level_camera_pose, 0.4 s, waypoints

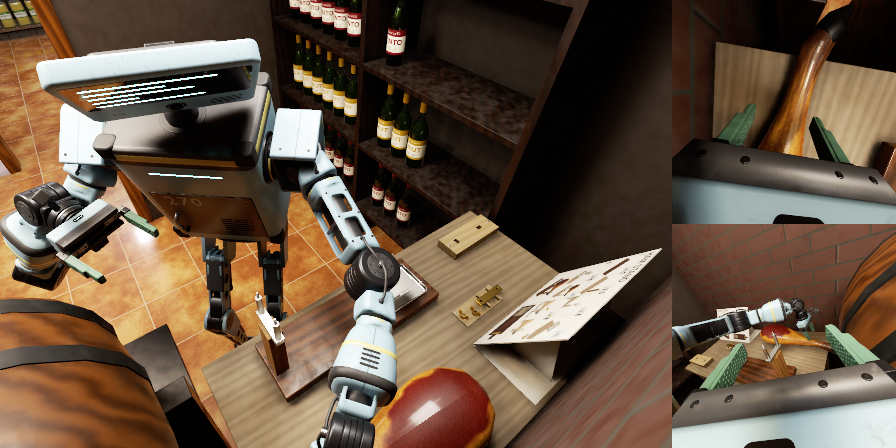R -376 509 440, 88 16 -45, -46 3 -89, 110. L -12 850 133, -18 97 -19, -53 7 85, 75. Base. Camera 942, 1 70 71, 100 -1 0
R406627360588516455454503411110 L497712283482597481447507585075 B500500500

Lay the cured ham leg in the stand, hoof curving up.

L491724285485598485452506587075
